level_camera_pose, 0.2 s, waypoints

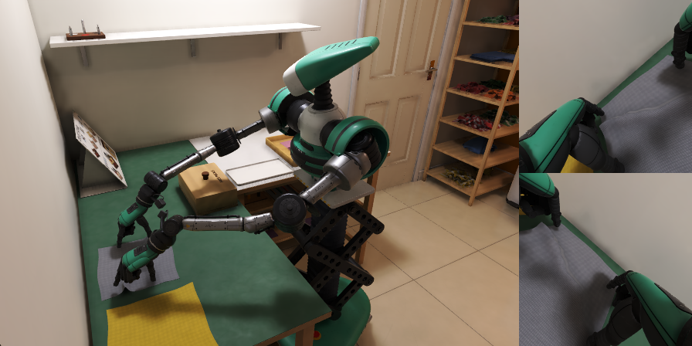R -436 792 1000, -1 100 0, -86 -1 -52, 62, tips 15 -6 124, 15 99 125, 6 44 74, -10 40 66, -21 39 60. L -374 788 805, -15 99 -6, 93 16 34, 62, tips 15 5 125, 15 -100 126, 6 -44 74, -10 -40 67, -21 -39 60. Base. Camera 815, 0 47 88, 100 0 0
R391698500499600500414499448062t500500500i500500500m500500500r500500500l500500500 L406697451485599494593516534062t500500500i500500500m500500500r500500500l500500500 B500500500

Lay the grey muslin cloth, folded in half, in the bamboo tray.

Rl500500501 L407698451485599494593516534062m500500501
